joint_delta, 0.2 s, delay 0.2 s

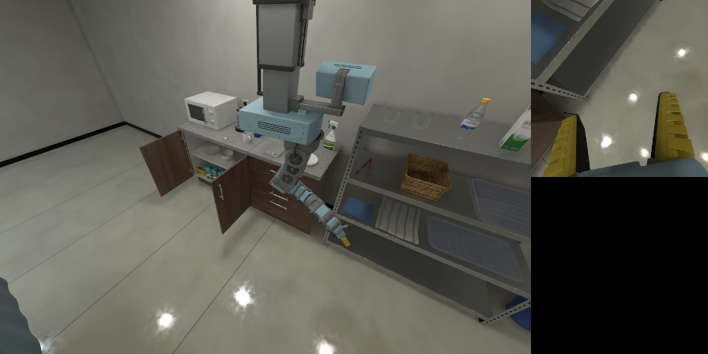R joints -4 -9 -30 33 -17 -27 102, 429 157 699, 40 37 -84, 68 -73 0, 92. Torso joints 274. Base. Camera 318 -764 1816, -35 70 -62, 89 45 0

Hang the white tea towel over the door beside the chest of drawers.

R502500501500500499500500 B593491583
